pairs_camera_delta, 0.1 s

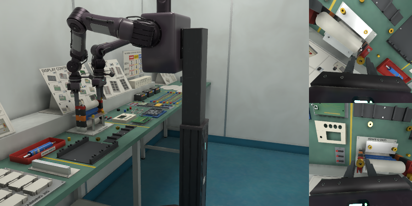R -338 -36 1695, 0 97 23, -21 22 -95, 32. L -440 -1 1549, 1 97 23, 22 22 -95, 32. Base. Camera 525, -1 -97 -22

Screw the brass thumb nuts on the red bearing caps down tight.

R: position x=+1 y=+0 z=+1 rotation rx=-0.1 ry=-1.9 rz=-0.5 | L: position x=+0 y=-1 z=-1 rotation rx=-0.1 ry=-1.9 rz=-0.5 grip=+5 | base forward=+0 left=+0 turn_left=+0.0
